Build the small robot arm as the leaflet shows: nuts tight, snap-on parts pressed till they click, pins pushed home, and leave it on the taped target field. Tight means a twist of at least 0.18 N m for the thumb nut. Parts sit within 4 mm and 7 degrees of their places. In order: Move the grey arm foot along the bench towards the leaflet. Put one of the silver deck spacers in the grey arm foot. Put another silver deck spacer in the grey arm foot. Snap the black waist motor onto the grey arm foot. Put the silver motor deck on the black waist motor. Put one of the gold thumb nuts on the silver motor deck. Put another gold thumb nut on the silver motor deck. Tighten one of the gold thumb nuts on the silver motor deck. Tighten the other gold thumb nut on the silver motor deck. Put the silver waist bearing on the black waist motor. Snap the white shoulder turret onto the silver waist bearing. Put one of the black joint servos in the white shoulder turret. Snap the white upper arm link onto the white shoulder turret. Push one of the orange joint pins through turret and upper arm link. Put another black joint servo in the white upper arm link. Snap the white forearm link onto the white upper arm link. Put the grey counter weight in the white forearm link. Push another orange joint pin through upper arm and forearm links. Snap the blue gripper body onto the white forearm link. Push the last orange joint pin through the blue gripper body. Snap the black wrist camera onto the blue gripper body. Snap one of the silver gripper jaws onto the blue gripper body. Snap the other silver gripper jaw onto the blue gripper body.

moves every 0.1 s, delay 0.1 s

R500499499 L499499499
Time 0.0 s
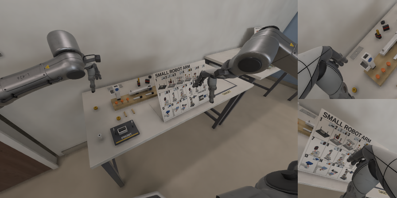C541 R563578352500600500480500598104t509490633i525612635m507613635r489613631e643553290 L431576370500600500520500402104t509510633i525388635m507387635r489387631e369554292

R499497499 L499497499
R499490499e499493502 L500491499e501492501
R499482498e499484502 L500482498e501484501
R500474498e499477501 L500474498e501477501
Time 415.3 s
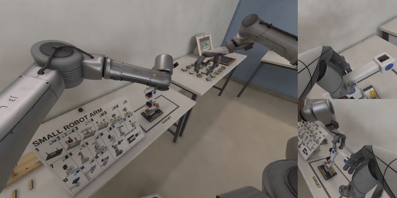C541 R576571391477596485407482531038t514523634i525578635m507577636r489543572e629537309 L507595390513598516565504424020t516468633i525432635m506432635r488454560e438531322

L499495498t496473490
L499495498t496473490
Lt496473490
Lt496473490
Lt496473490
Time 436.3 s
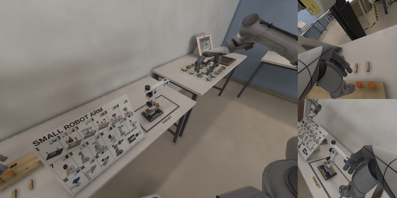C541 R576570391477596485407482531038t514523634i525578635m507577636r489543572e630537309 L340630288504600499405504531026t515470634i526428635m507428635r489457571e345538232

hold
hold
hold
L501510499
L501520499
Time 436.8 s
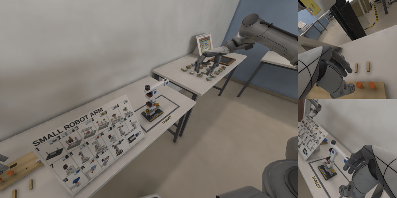C541 R576570391477596485407482531038t514523634i525578635m507577636r489543572e630537309 L340630288504600499405504531026t515470634i526428635m507428635r489457571e345538232

L500526499e499513513
L500526499e500511513
L501522499500501501500
L501516499t500498500i500501500m500502500
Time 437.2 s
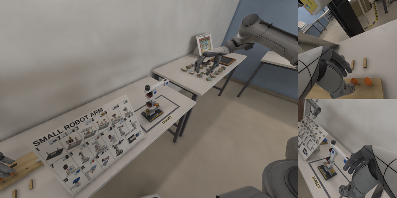C541 R576570391477596486407482531038t514523634i525578635m507577636r489543572e630537309 L340639288505600499405505531026t515470634i526428635m507428635r489457571e345542235

L501508499t501495500i500504500m500505500
hold
Lt501496500i500505500m500505500
Lt501497500i500505500m500505500
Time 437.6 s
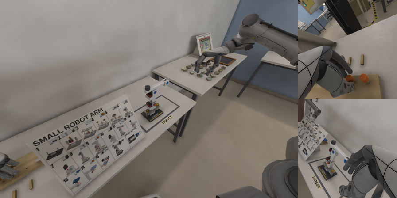C541 R576570391477596486407482531038t514523634i525578635m507577636r489543572e630537309 L340644288504600499405504532018t516466634i526431635m507432635r489457571e345545237

L500499499t501497500i500505500m500505500
Lt501497500i500505500m500505500
Lt500500499i500501500m500501500
L500498499t500495499i499502499m500502499r500500499
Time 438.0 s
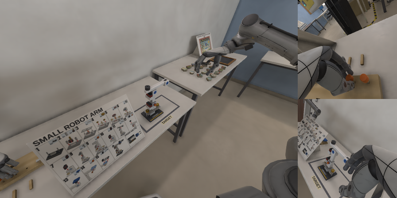C541 R576570391477596485407482531038t514523634i525578635m507577636r489543572e630537309 L340644288504600499405504532012t516465634i526436636m507437636r489457571e345545237

L500494499t501489497i499504498m499503498r500500497
L501488499t501486496i499506498m499505497
L501482499t501487496r500500497
L501479499t501488496i499507498m500506498r500500497
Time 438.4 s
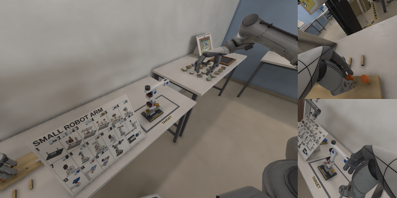C541 R576570391477596485407482531038t514523634i525578635m507577636r489543572e630537309 L340642288504600499405504532010t516463634i526436635m506438635r489457569e345543236

L500479499t501489496m500505498r500500497
L500483499t501489496r500500497
L500489499t500489497r500499497
L501495500t500489497r500499497
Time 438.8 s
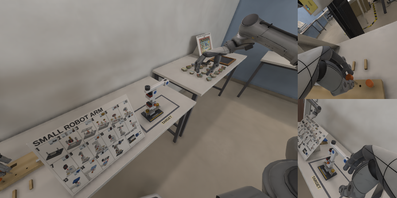C541 R576570391477596485407482531038t514523634i525578635m507577636r489543572e630537309 L340634288503600499405504532009t516462634i526436636m506439635r489457565e345540233

Lt500489497r500499497
Lt500488496
L501498499t500488496r500499498
L504488502t500488496
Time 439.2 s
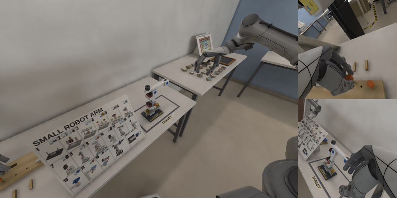C541 R576570391477596485407482531038t514523634i525578635m507577636r489543572e630537309 L340633288504600499405504532009t516463634i526436635m506439635r489455562e345539233

L510476506t500489496i498508497r500498499
L520468513t500489496
L529466518t500489497
L535464523t500488497i498507498m500504499
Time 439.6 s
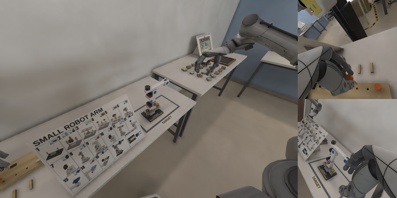C541 R576570391477596485407482531038t514523634i525578635m507577636r489543572e630537309 L344625291503600499405504532009t516463634i526436635m506439635r489453560e345536231

L537463525t500488497
L538463526t500488497e503490512
L539463526t500488496m500504498
L539463526t500488496
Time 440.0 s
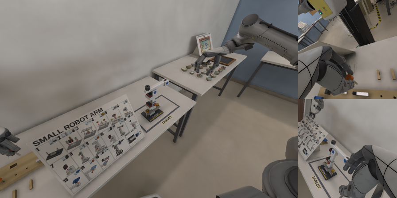C541 R576570391477596485407482531038t514523634i525578635m507577636r489543572e630537309 L359611301503600499405503532009t516463634i525436636m506439635r489453560e346532233

L539464525t500488496
L539465525t500489496i499508497
L539465526t500489496
L539465526502499499500t499489496
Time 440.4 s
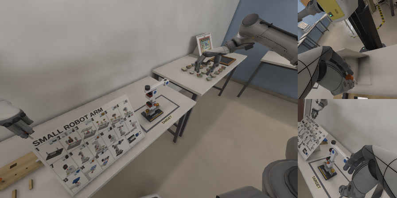C541 R576570391477596485407482531038t514523634i525578635m507577636r489543572e630537309 L375596312503600498405503532009t516462634i526436636m506439635r489453560e347529240

L539465526505499500500t499488496e506491521
L540466524509498502500t499488497e506488516
L541466523512498503500t499488497e506488513
L543469522514498503500t499488497e506490512
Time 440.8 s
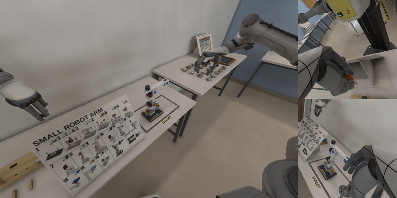C541 R576571391477596485407482531038t514523634i525578635m507577636r489543572e630537309 L391582323501600504405500531009t516463634i526436635m507439635r489453560e349526248

L544471523515498503500t499488496e507490514
L546474523516497505500t499488496
L548476523516497505500t499488496
L550480521516497506500t499488496
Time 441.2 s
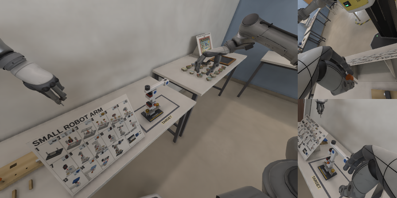C541 R576570391477596485407482531038t514523634i525578635m507577636r489543572e630537309 L409570334494597524404488526009t516463634i526436635m507439635r489453560e352521253

L551483521516498506500t499488496e514489528
L553488520516498507500t499488496e517488532
L555492520516497508500t499488496e521488536
L556497518516497509500t499488496
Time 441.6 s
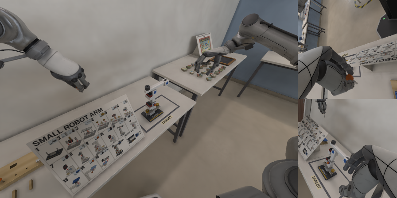C541 R576570391477596485407482531038t514523634i525578635m507577636r489543572e630537309 L429563344484589543405474519009t516463634i526436635m507439635r489453560e358516264

L556502516515498509500t499488496
L557508515515498510500t499488496
L557512513516498510500t499488496
L556517511515498511500t499488496
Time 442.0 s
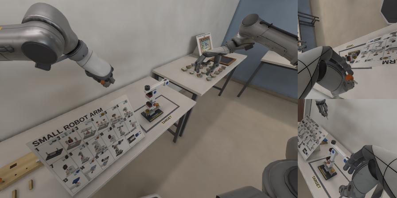C541 R576570391477596485407482531038t514523634i525578635m507577636r489543572e630537309 L452563352470576558410458508009t516463634i526436635m507439635r489453560e370513282

L555522509514498511500t499488496e555505551
L554527507514498512500t499488496
L553530506514498512500t499488496
L551532506512498513500t499488497m500503499
